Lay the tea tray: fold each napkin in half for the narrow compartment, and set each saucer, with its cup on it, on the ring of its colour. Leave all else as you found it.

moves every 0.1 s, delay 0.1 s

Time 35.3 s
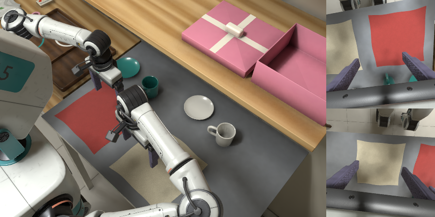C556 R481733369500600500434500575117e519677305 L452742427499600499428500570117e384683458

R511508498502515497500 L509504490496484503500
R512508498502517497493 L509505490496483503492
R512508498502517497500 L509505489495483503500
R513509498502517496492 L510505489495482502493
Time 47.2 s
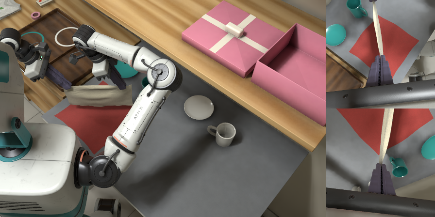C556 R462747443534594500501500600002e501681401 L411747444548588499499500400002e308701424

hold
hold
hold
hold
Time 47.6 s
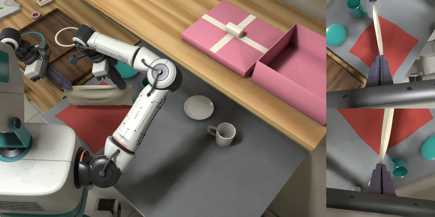C556 R462747444534594500501500600002e501681401 L411747444548588499499499400002e308701424

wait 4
R497500507502498500500 L497500504501498500500
R494500515504496500500 L494500508502496500500
R489499524505494500500 L490500513503494500500
R486499531507492500500 L488500517505492500500
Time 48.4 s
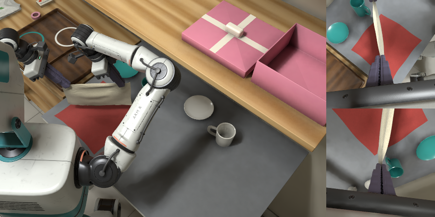C556 R460747448534594505497496600002e500681402 L409747447548588503503501400002e306700423

R482500540509490501500 L484500522506490501500
R480500546511488502500 L482500525507488501500
R478500549512487502500e486502510 L481500527507487501500
R477500550512487502500e486503510 L482500527507487502500
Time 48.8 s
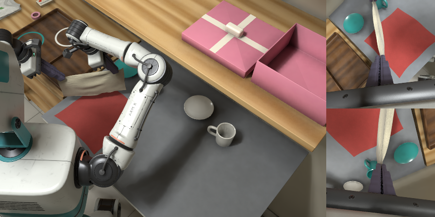C556 R452747466530593522482483597002e494682407 L402747457546587518518511402002e302699421

R476500550512487503500e488506510 L482500528507487503500
R476500549512487504500 L483500528507487503500
R475500548512487505500 L483500528507488503500
R474501548511488505500 L483500528507488503500
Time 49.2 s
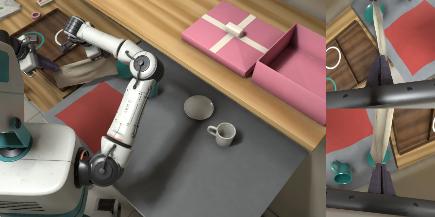C556 R442747487520588543465466587002e488685412 L394747469537586535536521409002e300697419

R474501548511488506500 L482501528507488503500
R472501548512488506500 L482502528506489503500
R472502547512489506500 L482503529506489504500
R471503545511490507500 L481504530506489505500e506496502
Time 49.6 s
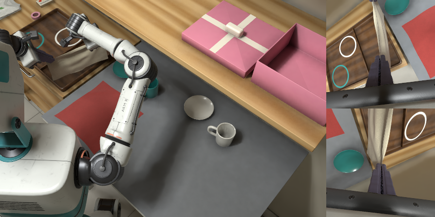C556 R430748508504581558455450574002e483691417 L387747481526583549550531419002e300696419

R471503545511490508500 L480504530507490505500e505495501
R470503544511490508500 L479504531507491504500
R469505544510491508500 L479505531506492505500
R470506542510492509500 L480506530505492505500
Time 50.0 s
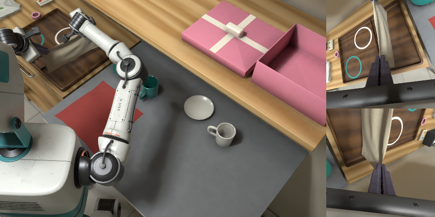C556 R417749527487571569451435558002e475700422 L378749495513579559558542431002e302695420

R477507534509493508500 L485507523505493505500
R485509524507494506500 L492509515505494504500
R494512512504496504500 L499512506504495503500
R503516503502497501500 L506516498502497502500
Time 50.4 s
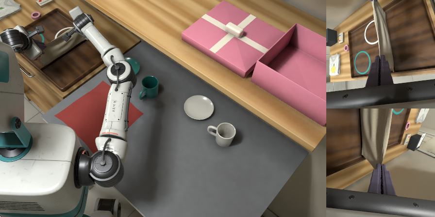C556 R408753540473562574453425546002e466711426 L373753504501576565562551440002e306697422

R512519493500498499500 L514521489
R518523485497500497500 L519523484
R520526482495500495500 L519525482
R518526483495500495500 L517527483
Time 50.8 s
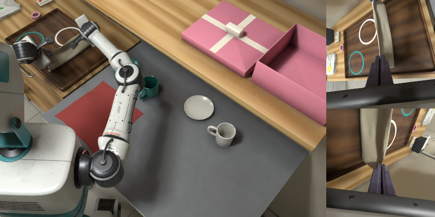C556 R414762536473564572450427547002e472714425 L379762499499575566562552442002e310699425

R517527484495500494500 L517527484
R517527485494500494500 L517526484e515508507
R515526486494500494500 L516524485e514507506
R515523486495500495500e505499498 L515523486e512508506
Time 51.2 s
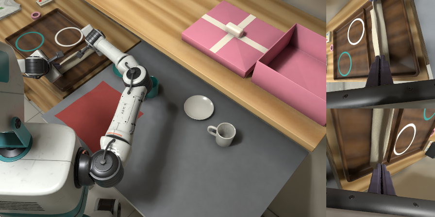C556 R421774529479572566444435552002e478715424 L386773492499575566562552442002e316704428

R513519488496500496500 L512519489
R510514491496500496500 L510515490
R508511493 L507511492
R505507495498500498500 L505508495
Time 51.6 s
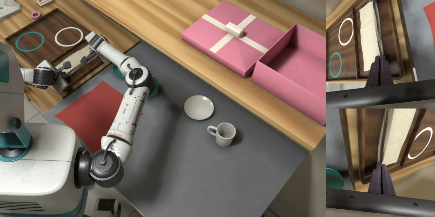C556 R426782524484577562440442556002e481715423 L391781487499575566562552442002e321707430

R503504497
L501501499
hold
hold
R500500500500500500513 L500500500500500500513
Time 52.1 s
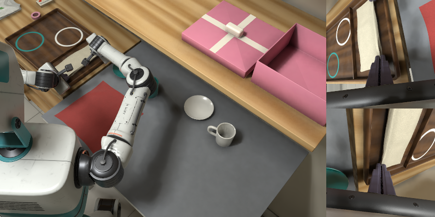C556 R427783523484578561440444556002e482715423 L392783486499575566562552442002e322708430

hold
hold
R500499500 L500498500
R502492499 L502492498
R504483497499501499500 L504483497499500498500
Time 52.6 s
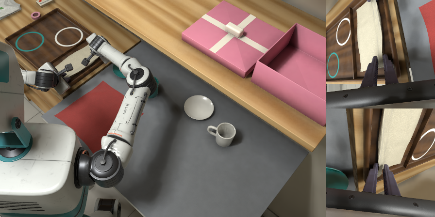C556 R427783523484578561440444556015e482715423 L392782486499575566562552441015e322708430

R504474496497501496500 L505474496497500497500
R504468496495500494508 L503468496495500495508
R503462495492500492500 L502463496493500492500
R503460491490500490504 L503461492491500490504
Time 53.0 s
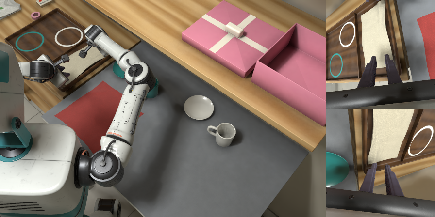C556 R429771522490582557437451560023e481709423 L394770484504578562565545439023e320704429

R506468477489500488500 L507468479490500490500
R512480463489501488500 L512478464490500490500e489489493
R516491454490501490500 L516490455492501491500
R518498451492501492505 L516498452493501492505
